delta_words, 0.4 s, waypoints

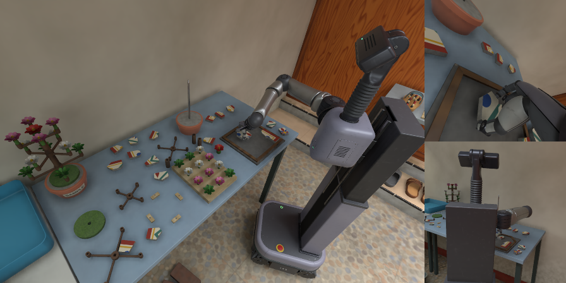R 206 825 923, 0 100 0, -23 0 97, 34, tips 13 7 105, 13 70 105, 5 38 53, -8 35 47. Base. Camera 867, 3 69 72, 100 -5 0

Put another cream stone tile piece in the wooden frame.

R right 1 down 11 away 1 tipaway 0 close 15t501515499i501486499m500500500r500499501 B500500500
